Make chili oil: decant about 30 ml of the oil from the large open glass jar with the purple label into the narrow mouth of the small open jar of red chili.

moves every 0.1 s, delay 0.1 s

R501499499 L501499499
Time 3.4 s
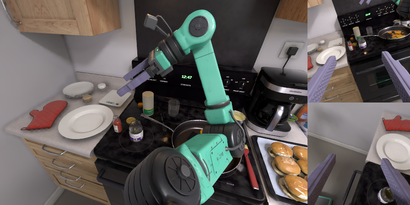C533 R480550340420560501501499600080e550578316 L408556223541518589589515456080e447551133

R500502501499502499500
R498506504497504497500
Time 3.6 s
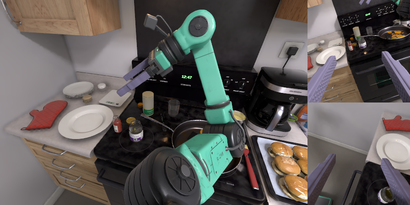C533 R479550340420560502502500600080e550578316 L408556223541518589589515456080e447551133

R495511507495507495500
R492516510493511493500
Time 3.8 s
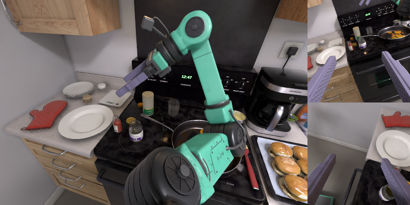C533 R478553342423563503507504600080e551577316 L408556223541518589589515456080e447551133

R491519511492513492500
R492519512493514492500
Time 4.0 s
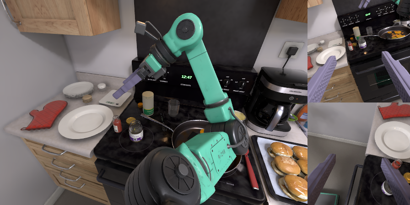C533 R476557345427568506518509598080e552575315 L408556223541518589589515456080e447551133

R493520512493514492500
R494521511494514493500
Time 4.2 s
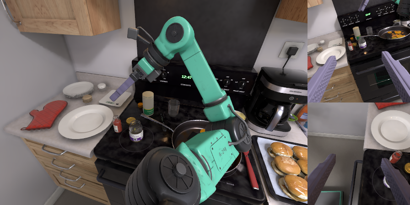C533 R474562348433573510529513595080e552573316 L408556223541518589589515456080e447551133

R495521511494515493500
R496521511495515493500e499494503
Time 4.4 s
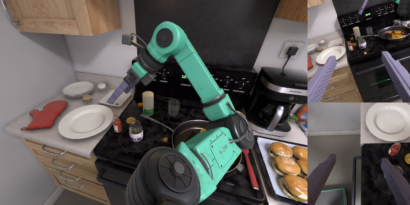C533 R472567350439578514540516590080e553571315 L408556223541518589589515456080e447551133

R497522511496515493500
R497522511496515493500
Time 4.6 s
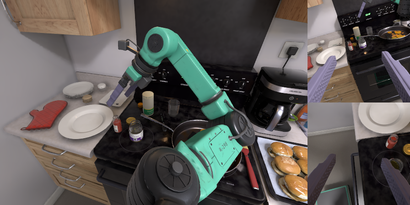C533 R471572353445581518551516584080e553570316 L408556223541518589589515456080e447551133

R498523511497516493500
R500523511498516494500
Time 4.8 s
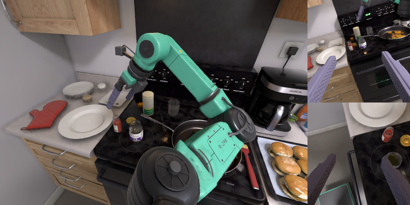C533 R470577356452585522562515577080e552567317 L408556223541518589589515456080e447551133

R501522511499516494500
R502523510499516494500
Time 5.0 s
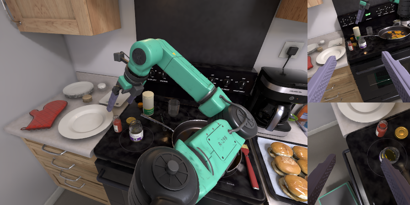C533 R470583358459587526572513568080e552565317 L408556223541518589589515456080e447551133

R502523510500516494500e498495504
R503524510501516495500e495497505
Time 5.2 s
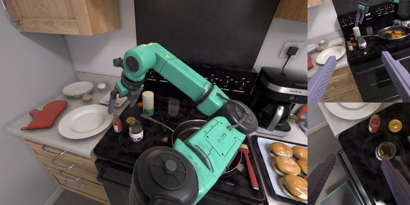C533 R471588361467589531580510559080e552564318 L408556223541518589589515456080e447551133

R503523511502517495500
R505523511503517496500
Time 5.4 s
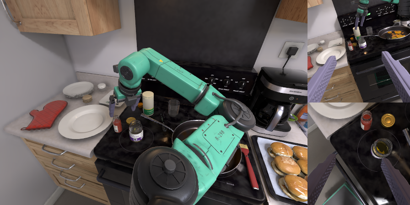C533 R471594363475590536588506548080e551563319 L408556223541518589589515456080e447551133

R506523509505516496500
R507523509506516497500
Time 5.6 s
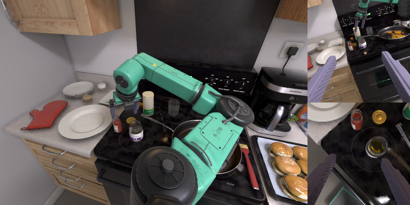C533 R472598365480590540592503539080e551562320 L408556223541518589589515456080e447551133

R507523509506516498500
R507523509507516498500
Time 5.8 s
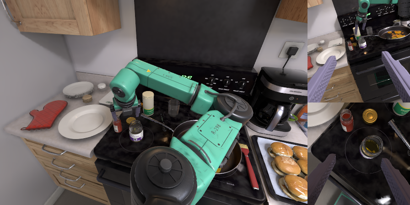C533 R474605368489588547597499525080e549560321 L408556223541518589589515456080e447551133

R508523509508516499500e494499506
R509522509509515500500e495501505
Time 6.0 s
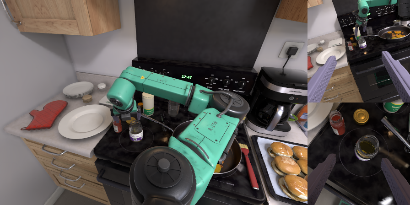C533 R475610370497585553599496512080e548560322 L408556223541518589589515456080e447551133

R508519507509513502500
R507516505508510502500
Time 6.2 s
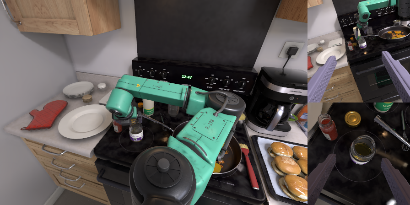C533 R477615372501581559600497502080e547560323 L408556223541518589589515456080e447551132

R506513502507507502500 L502500499
R504509501505505502500
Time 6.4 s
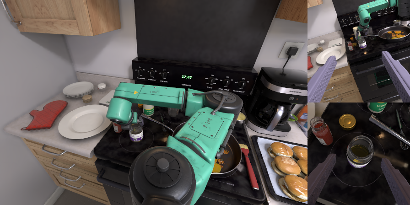C533 R478618373504577563600499496080e546560324 L409556223541518589589515456080e447551132

R503505501503503501500
hold
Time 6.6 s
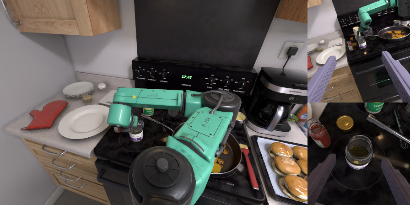C533 R478620373505576565600500493080e546560324 L409556223541518589589515456080e447551133

hold
hold
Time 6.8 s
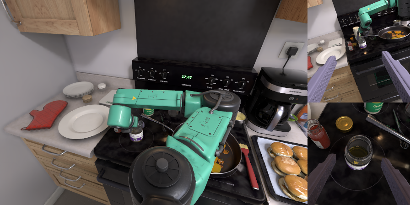C533 R478620373505575565600500493080e546560324 L409556223541518589589515456080e447551133

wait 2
R502499499
hold
R502499499
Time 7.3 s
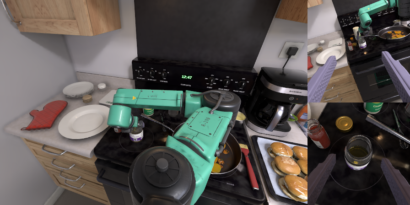C533 R479620373505576565600500493080e546560324 L409556223541518589589515456080e447551133

hold
R501499499
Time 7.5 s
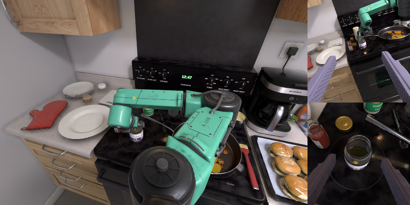C533 R479620373505576565600500493080e546560324 L409556223541518589589515456080e447551133

R501500499
R501506501
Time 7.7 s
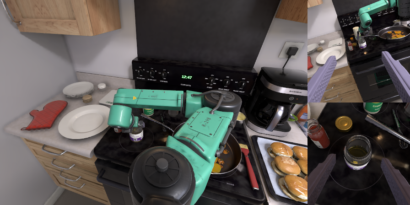C533 R479620373505576565600500493080e546560324 L409556223541518589589515456080e447551133

R501512504
R502518507
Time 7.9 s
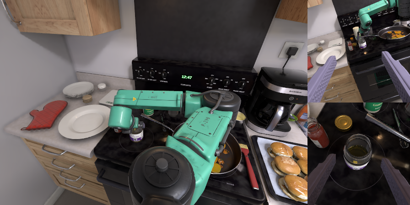C533 R479622374505576565600499493080e545560324 L409556223541518589589515456080e447551133

R503523511e495503504
R502524513e493505505
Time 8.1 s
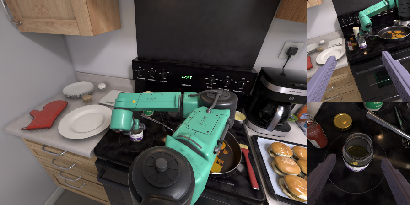C533 R479626376505576565600499493080e545560325 L409556223541518589589515456080e447551133

R502523513
R502522514
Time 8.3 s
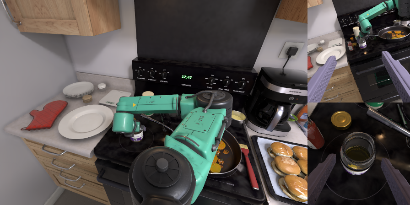C533 R479633380505576565600499493080e542561327 L409556223541518589589515456080e447551132

R502521514
R502518513
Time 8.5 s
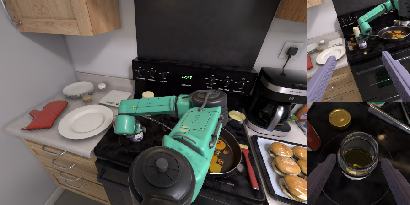C533 R480639383505576565600499493080e540561328 L409556223541518589589515456080e447551132

R502514511
R501509508
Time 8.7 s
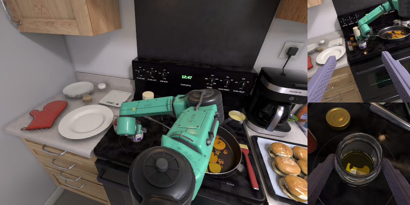C533 R480642386505576565600499493080e538561329 L409556223541518589589515456080e447551132

R501506505
hold
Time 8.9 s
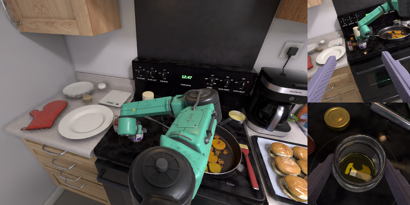C533 R480644387505576565600499493080e537562330 L409556223541518589589515456080e447551132

R501500500
R501499499500500501460
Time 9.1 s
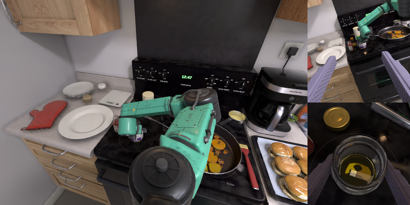C533 R480644388505576565600499493080e537562330 L409556223541518589589515456080e447551132

R501499499500500500460
R501499499500500500460
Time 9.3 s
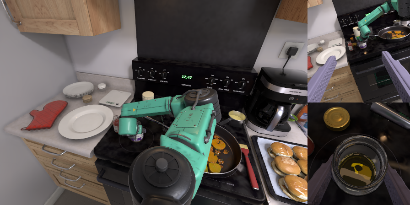C533 R480644388505576565600500493069e537562330 L409556223541518589589515456080e447551132

R501499499500500500490
R501499499500500500490
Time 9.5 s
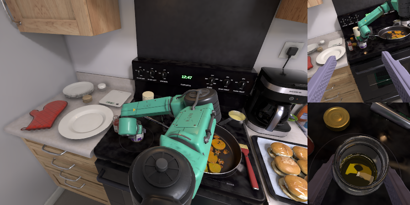C533 R480644388505576565600500493069e537562330 L409556223541518589589515456080e447551132

R501499499500500500490
hold
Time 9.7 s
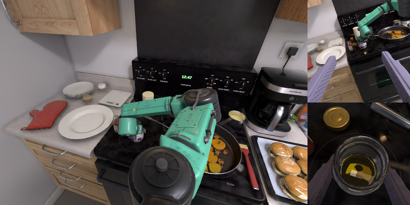C533 R480644388505576565600500493069e537562330 L409556223541518589589515456080e447551132

hold
hold
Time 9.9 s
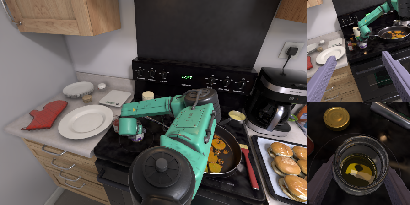C533 R480644388505576565600500493069e537562330 L409556223541518589589515456080e447551132

hold
R498492498499501503500
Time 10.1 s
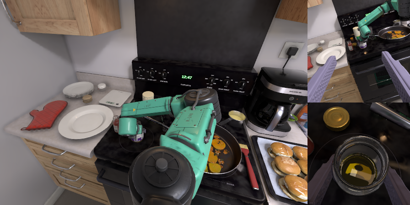C533 R480644388505576565600500493069e537562330 L409556223541518589589515456080e447551132

R495484496498502506500
R491480494497503510500e512504492
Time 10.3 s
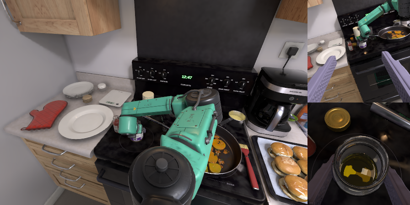C534 R479641387502577564600504491069e539561328 L409556223541518589589515456080e447551132

R486477492495503514500
R481477491494503516500
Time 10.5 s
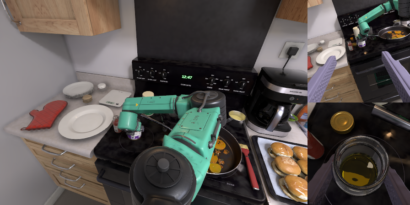C534 R476636385496579561598514489069e542563326 L409556223541518589589515456080e447551132

R477479492494504516500
R473480494494504516500
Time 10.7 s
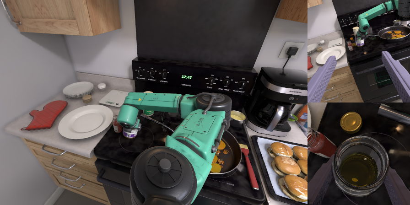C533 R472633384490581558596523486069e543563326 L409556223541518589589515456080e447551132

R471481496494504516500
R470482498494504516500
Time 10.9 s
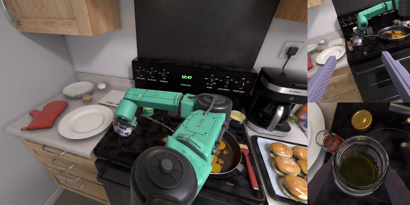C533 R464628383479582554591536480069e543564326 L409556223541518589589515456080e447551132

R470483501494504516500e493510504
R471484504494503516500e493510504
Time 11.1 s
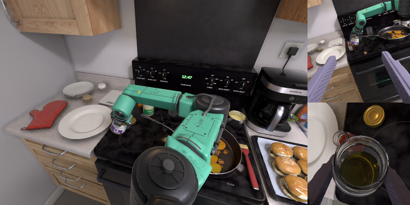C533 R459625383473582551587543476069e542565326 L409556223541518589589515456080e447551132

R472486506495503516500
R473489509495504516500
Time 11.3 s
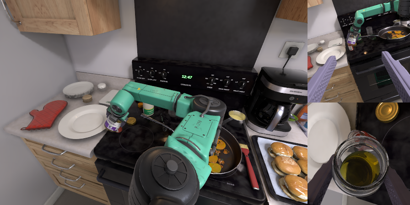C533 R450622385462580548579554471069e539567328 L409556223541518589589515456080e447551132

R474492512494504517500
R476495514494504517500
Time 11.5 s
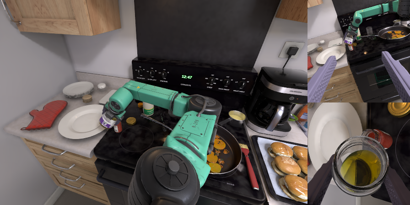C533 R444620388454577545570562466069e537568330 L409556223541518589589515456080e447551132

R479498514494504516500
R484501513495503513500
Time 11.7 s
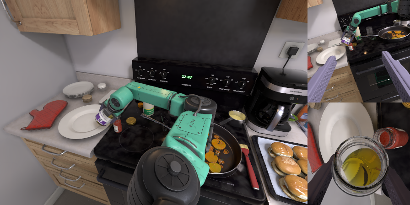C534 R439620391446573543561568460069e534568331 L409556223541518589589515456080e448551132

R490503511497503511500
R494503507498502509500
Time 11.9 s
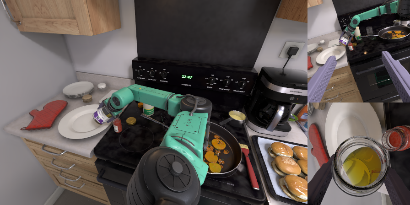C534 R436621394441569542554572457069e533569331 L409556223541518589589515456080e448551132

R497502504498501506500
R499500501499501503500
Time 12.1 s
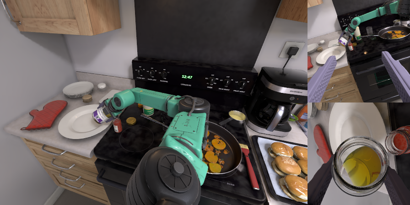C534 R435622395438567541550574455069e532570331 L409556223541518589589515456080e448551132

hold
hold
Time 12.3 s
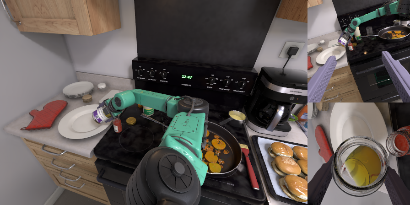C534 R435622396438567541549574455069e532570331 L409556223541518589589515456080e448551132

hold
hold
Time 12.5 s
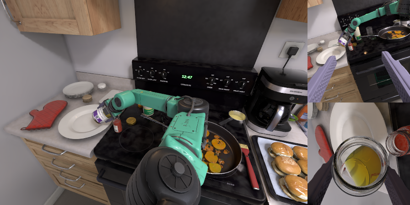C534 R435622396438567541549574455069e532570332 L409556223541518589589515456080e448551132

hold
hold
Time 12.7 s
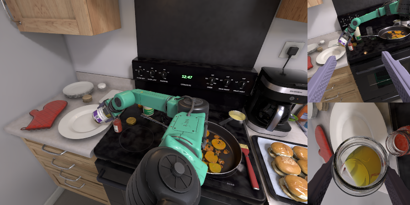C534 R435622396438567541549574455069e532570332 L409556223541518589589515456080e448551132

hold
hold
